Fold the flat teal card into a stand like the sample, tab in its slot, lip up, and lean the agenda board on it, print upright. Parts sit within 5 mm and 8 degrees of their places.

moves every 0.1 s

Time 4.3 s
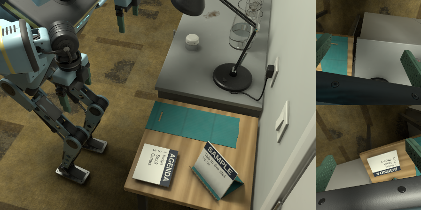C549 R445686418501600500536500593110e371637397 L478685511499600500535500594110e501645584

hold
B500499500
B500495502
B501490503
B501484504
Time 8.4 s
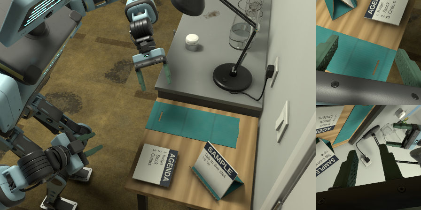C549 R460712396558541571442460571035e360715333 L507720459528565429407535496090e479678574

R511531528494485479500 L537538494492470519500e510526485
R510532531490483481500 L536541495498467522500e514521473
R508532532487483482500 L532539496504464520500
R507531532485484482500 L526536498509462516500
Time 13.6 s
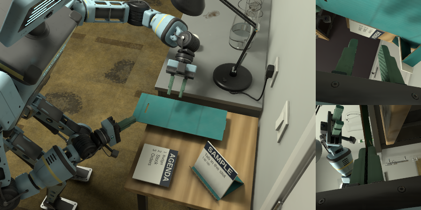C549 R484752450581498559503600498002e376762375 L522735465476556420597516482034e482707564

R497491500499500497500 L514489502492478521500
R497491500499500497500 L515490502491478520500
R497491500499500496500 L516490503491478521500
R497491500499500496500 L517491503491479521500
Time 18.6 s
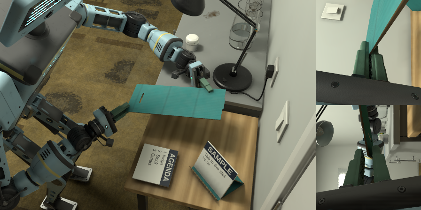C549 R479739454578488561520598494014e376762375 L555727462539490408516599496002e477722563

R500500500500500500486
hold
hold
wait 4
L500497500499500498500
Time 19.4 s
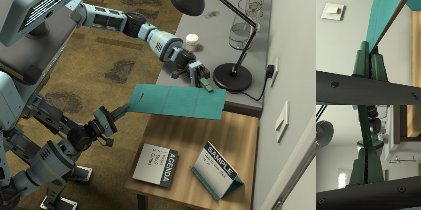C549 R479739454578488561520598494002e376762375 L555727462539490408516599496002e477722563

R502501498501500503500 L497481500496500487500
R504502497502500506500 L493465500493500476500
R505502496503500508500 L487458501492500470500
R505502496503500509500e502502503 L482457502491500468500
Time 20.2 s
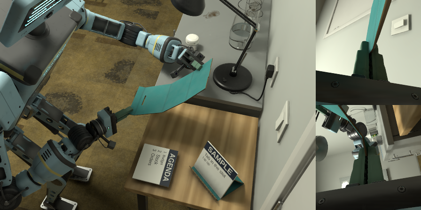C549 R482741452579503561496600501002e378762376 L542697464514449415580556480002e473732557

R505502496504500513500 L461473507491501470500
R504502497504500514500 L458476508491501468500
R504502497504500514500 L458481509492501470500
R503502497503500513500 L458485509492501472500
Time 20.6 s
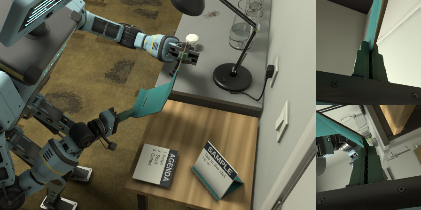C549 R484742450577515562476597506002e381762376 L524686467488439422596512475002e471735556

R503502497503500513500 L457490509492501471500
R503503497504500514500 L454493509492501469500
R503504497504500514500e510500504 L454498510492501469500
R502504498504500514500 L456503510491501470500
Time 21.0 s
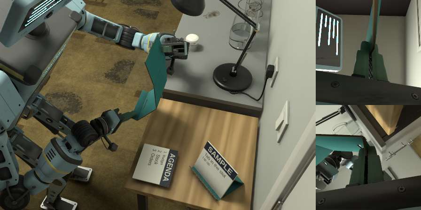C549 R485743449573527562457590511002e386762377 L505683471460442429591467476002e469736557

R503504497504500514500 L458508510491501469500
R503504497504500515500 L460512509491501468500
R504505497504499515500 L464516508491501468500
R504505497504499515500 L467519507492501468500
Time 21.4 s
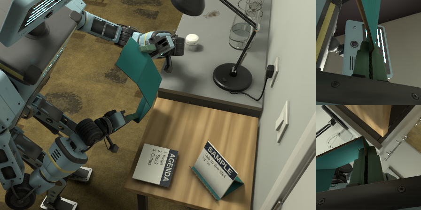C549 R486745447566539564439578516002e392761377 L487688475436459435565426483002e468738558

R503505497504499515500 L471521506492501469500
R502506497504500514500 L475521505492501470500
R502506498504500514500 L478523505492501469500
R503506498504499514500 L480525504491500468500
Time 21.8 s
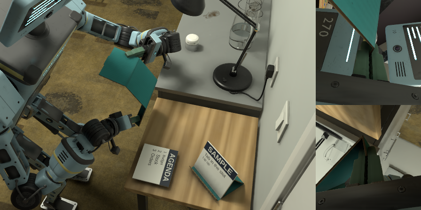C549 R487747446557548566424562520002e398759377 L475697477422484439525403493002e468738559

R503506497503499513500 L485526503491500468500
R503506497503500512500 L490525502492501469500
R504507497503500512500e510498503 L495523501492501469500
R504507497502500511500e510498504 L503520499492501470500
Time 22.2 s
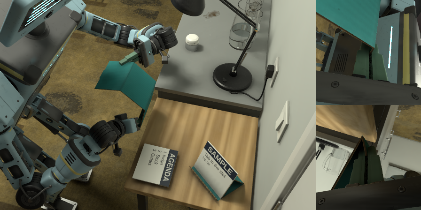C549 R489749445548554569415547522002e402758377 L470709477422514438478403505002e467738560

R504507498502500510500 L521515495493501473500
R504506498502500509500 L538511490495501477500
R505504499501500506500 L551509487497501485500e524478480
R504503500501500504500 L557511486498500491500e525473480
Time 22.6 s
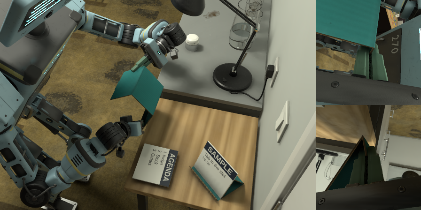C549 R491752445542557570410536524002e406757378 L485714474429533437449415513002e474732554

R503503501501499504500 L557516486499500494500e524470481
R503502501501499503500 L553522486500500496500e521470479
R504502501500499502500 L548530489500499496500e517475477
R506502501500499502500 L543536491499499494500
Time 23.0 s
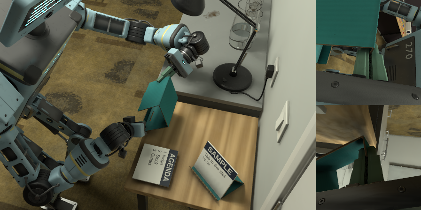C549 R492753445539558571408532524002e408757379 L508724468431536437443419515002e483720544

R510503503 L531542498497499486500
R514504505500500500500 L521545503495500477500
R516503507499500498500 L511540508494500473500
R516502507499500497500 L504530510493500473500
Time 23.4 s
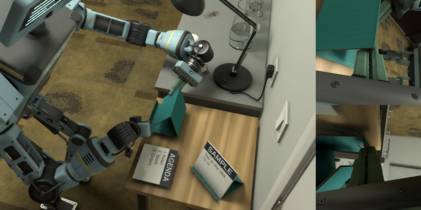C549 R498755447539558571408532524002e412756382 L518741469444549433423440520002e482721544

R509501504 L501516507496500482500
R503500501 L501505502499500493500
hold
hold
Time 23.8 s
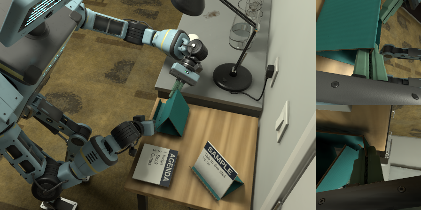C549 R501755448540558571409533524002e414755383 L518746471453555431414455522002e480724550

L500500500
hold
R499501500500500499500 L498503500500500498500
R498504501 L496508501500500496500
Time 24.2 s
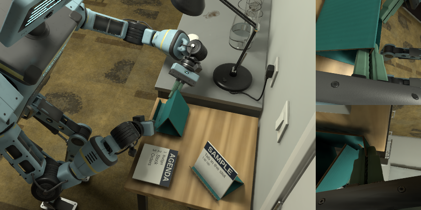C549 R500756448540558571409534524002e413756383 L518746471454556431413456522002e479725550

R498505501500499499500 L495510502499500495500
R498504501 L496508502499500495500
R498503501 L496507501499500495500
R499502500 L497505501499500495500
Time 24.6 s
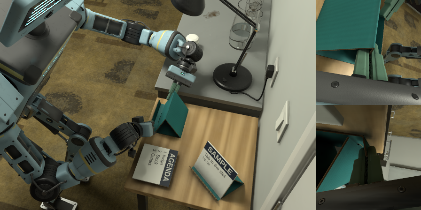C549 R500757449541557571409535524002e412756383 L516750472458558430410463523002e477727554

R499501500 L498504501500500496500
R500501500500500499500 L499503501
R500500500 L500503501500500498500
R500499500 L500502500
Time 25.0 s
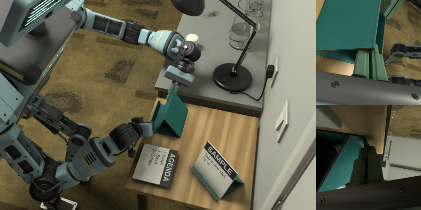C549 R500758449541557571410535524002e411757383 L516751472460558429409466523002e476728556

hold
L500501500501500500500
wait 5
R500498500
hold
hold
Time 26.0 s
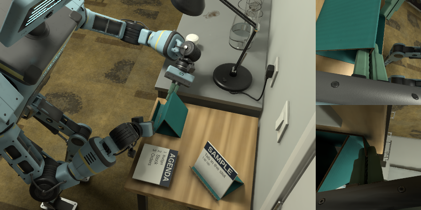C549 R500757449541558571409535524002e412757383 L516750472460558429409465523002e476728556

hold
R500499500500500500512
hold
hold
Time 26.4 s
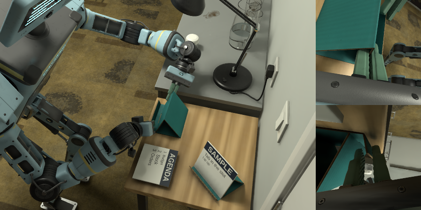C549 R500757449541558571409535524014e412756383 L516751472460558429409466523002e476728556

hold
R498498498
R494491493
R491485489
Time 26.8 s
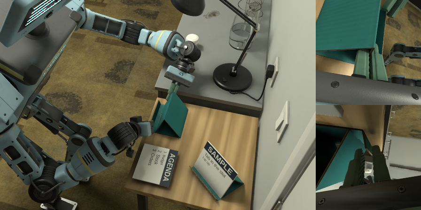C549 R498754447541558571409535524014e411756381 L516751472460558429409466523002e476728556

R491484488
R493488492
R497494496
hold
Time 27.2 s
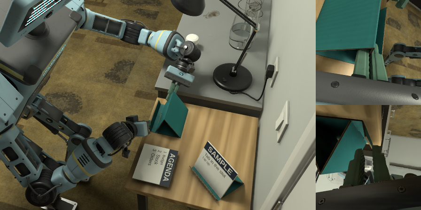C549 R495750444541558571409535524014e410755378 L516751472460558429409466523002e476728556

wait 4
R500501500
hold
hold
hold
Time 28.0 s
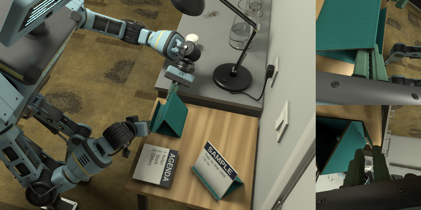C549 R496750444541558571409535524014e410755378 L516751472460558429409466523002e476728556

R504493490497508490532 L500501500501500499511
R508486479493515481500
R508482474491517476500e473510499 L500500500500500500500
R507481474491517475500 L500499501
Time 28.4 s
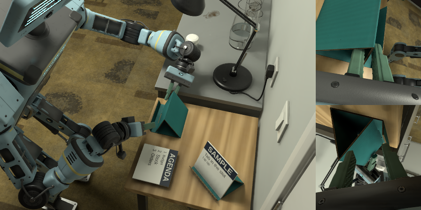C549 R498746438561553560422553533043e403758377 L515751472460559430409466523013e476728556

R507481474492515474500 L502496504
R507479473492513473500 L505493507
R506478471492510472500 L506492509
R506477470492507471500 L505492510
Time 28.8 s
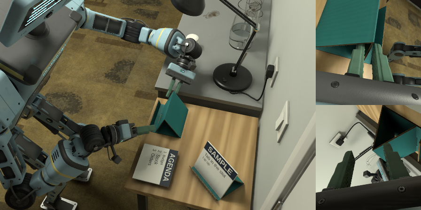C549 R501736424590524537462585537046e390761377 L517748475460559429409466523013e476727557

R506478467492504471500 L505492510
R506480465493499472500 L505492510
R506484466493494476500 L502491510499500501500
R506489467493490480500 L498489512498500501500
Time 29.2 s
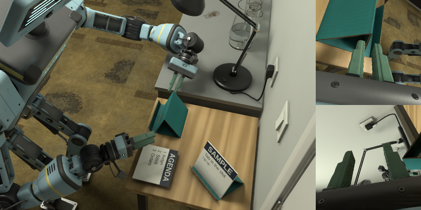C549 R504728410592490537500596526046e384754363 L519745479460558429409466523013e476725559

R506495468493487486500 L492488513496500502500
R506499467493485490500e518429441 L487488514494500503500
R505503468492484493500e520438460 L485489513494501504500
R504506470491482496500e521451476 L485488513495501504500
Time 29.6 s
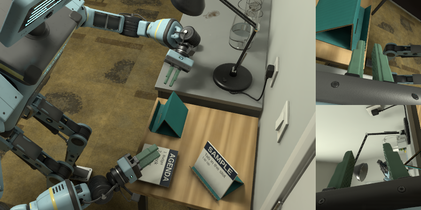C549 R507727396580480557512598517046e391727338 L514739485458551425410464526013e473726566

R505509468489480499500e524464488 L485488513494500503500
R506514467486477502500e531472496 L485488513494500503500
R506521470483476505500e538478503 L485488513494500504500
R505527473482477508500 L484488513494500504500
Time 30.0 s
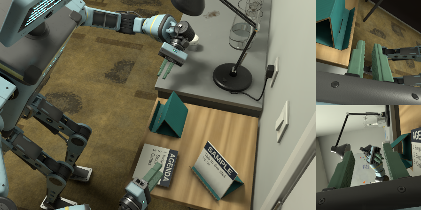C549 R510733382557496582508600500046e404714336 L507734491456542421412462529013e467728573

R504534480481479511500 L488490510495501503500
R502542488481482514500 L494495505
R501537493484486513500
R500519497492493507500
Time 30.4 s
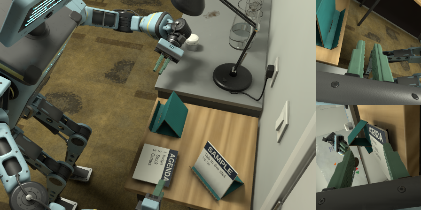C549 R511749376530527591493596474046e423710345 L504731493454538419413461531013e465728576

hold
hold
hold
R503507508505501498500
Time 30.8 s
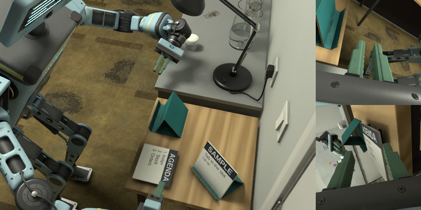C549 R511750376529529591492596472046e424710346 L504731493454538420413461531013e465728576

R505513515510502496500
R506511518508501497500
R506505516
R505501515
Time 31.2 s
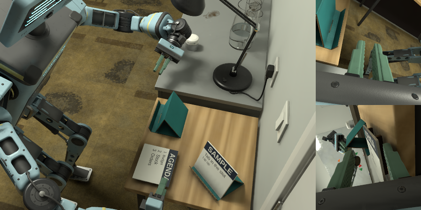C549 R513753382531519593496598482046e426716350 L504731493454538420413461531013e465728576

R503501513
R503501510
R502501507
hold
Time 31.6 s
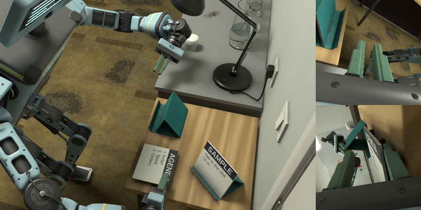C549 R514754387531519593496598481046e426716350 L504731493454538420413461531013e465728576

hold
hold
R501500501500500500460
R501500501500500500460
R500500501500500500461
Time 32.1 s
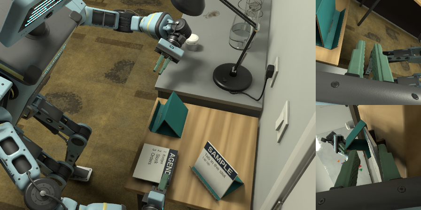C549 R514754387531519593496598481024e426716350 L504731493454538420413461531013e465728576

hold
R500500499
hold
R499490501499500496500
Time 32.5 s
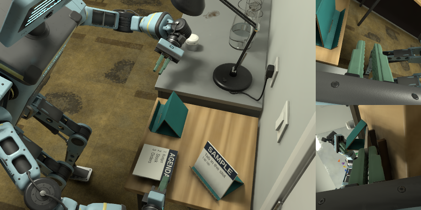C549 R514753387531519593496598482004e426716350 L504731493454538420413461531013e465728576

R496470503498499490500
R493461506497498483500
R490469509497498475500e481493484
R489479511497497471500
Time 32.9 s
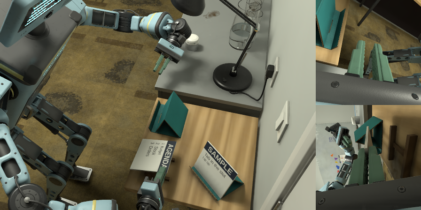C549 R511740390533514593521595478004e419712343 L504731493454538419413461531013e465728576

R488482512497496470500
R487482512497496469500
R487481512497497469500
R488481511496497469500
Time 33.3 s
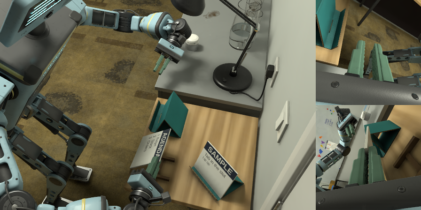C549 R506732395532504595562574475004e412715340 L504731493454538420413461531013e465728576

R487481511496497469500
R490483517497497472500
R494485528497497476500
R501490540498498483500e510506507
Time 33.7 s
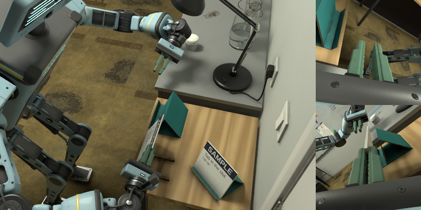C549 R501725403528496596588540476004e410718341 L504731493454538420413461531013e465728576

R510495549499499492500
R514500554
R516502556
R517503556
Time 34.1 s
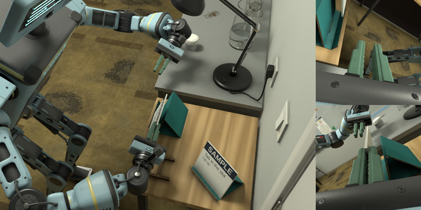C549 R506724423527495596591533476004e419722348 L504731493454538420413461531013e465728576

R518505554e529506526
R514505541
R507502519
hold
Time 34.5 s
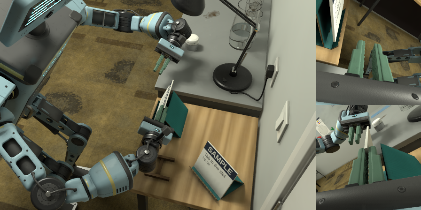C549 R512725444527495596591534476004e428724356 L504732493454538420413461531013e465728576

hold
hold
hold
R502509499501500500500
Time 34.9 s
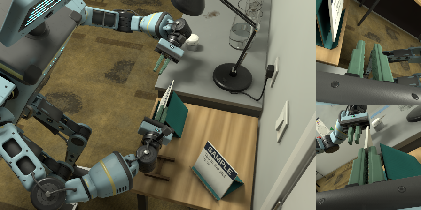C549 R512726443527495596591534476004e428724356 L504731493454538420413461531013e465728576

R504517499501500499500
R503517500501500499500
R503512499
R502509499
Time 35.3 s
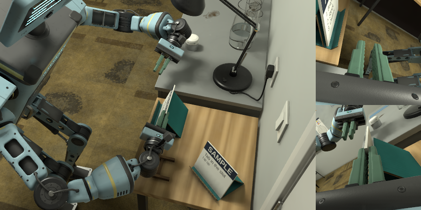C549 R514733443527494596591533476004e428728359 L504731493454538420413461531013e465728576

R502506500
hold
hold
hold
R500500500500501500526
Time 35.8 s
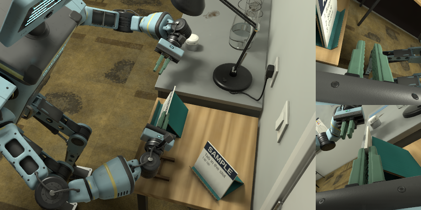C549 R514734443527494596591533476004e428729360 L504731493454538420413461531013e465728576

hold
R500500500500500500500
hold
R500500500
hold
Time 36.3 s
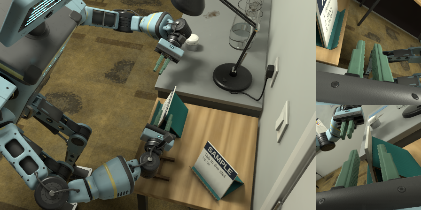C549 R514734443528494596591533476030e428729360 L504731493454538420413461531013e465728576

R498500493
R495501482
R492499472
R490494467
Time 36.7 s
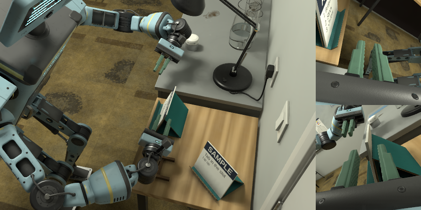C549 R512734436528494596591533476030e425728357 L504731493454538420413461531013e465728576

R489488463
R488481458e483484476
R490482466
R495491484
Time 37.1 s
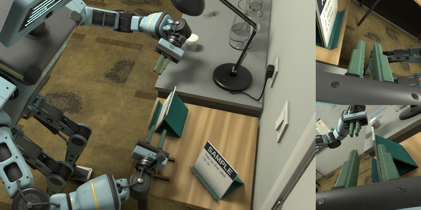C549 R508727419528494596591533476030e418723347 L504731493454538420413461531013e465728576

hold
hold
hold
hold
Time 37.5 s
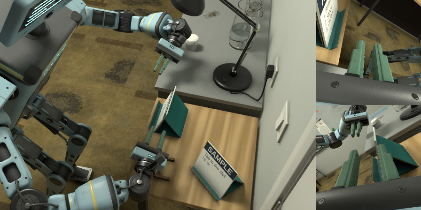C549 R507726419528494596591533476030e418723347 L504731493454538420413461531013e465728576

hold
hold
hold
hold
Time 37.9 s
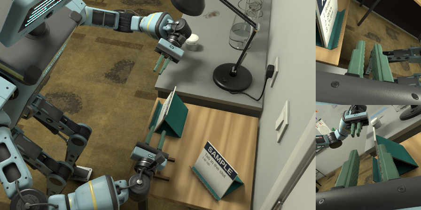C549 R507726419528494596591533476030e418723347 L504731493454538420413461531013e465728576

hold
hold
hold
hold
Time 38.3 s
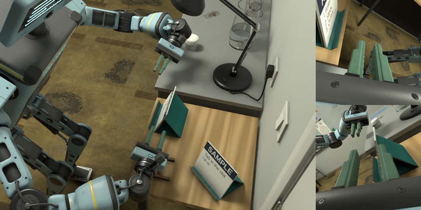C549 R507726419528494596591533476030e418723347 L504731493454538420413461531013e465728576

done
